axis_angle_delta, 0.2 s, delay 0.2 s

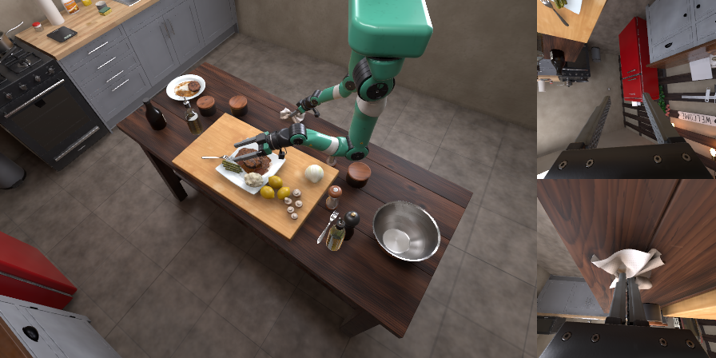R 284 -325 919, 56 -26 -79, 43 90 1, 2. L 433 276 1284, 93 16 -34, -17 99 0, 58. Base. Camera 159 923 2119, 14 -54 -83, -99 -16 -6

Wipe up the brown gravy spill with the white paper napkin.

right position: 1.3 0.8 -0.1; rotation: -0.83 0.24 -0.51 0.4; gripper: 0.0
left position: 0.0 0.0 0.0
base: 0.0 0.0 0.0
